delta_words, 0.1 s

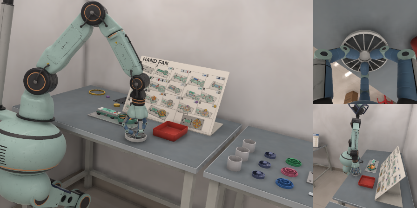R -37 626 1465, 0 100 0, 99 0 -17, 23, tips 0 -20 132, 17 10 133, -17 9 132. Base. Camera 646, 3 30 95, 100 -9 0

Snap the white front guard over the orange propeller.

R up 10 close 15t500501499i497497498m502499498 B500500500
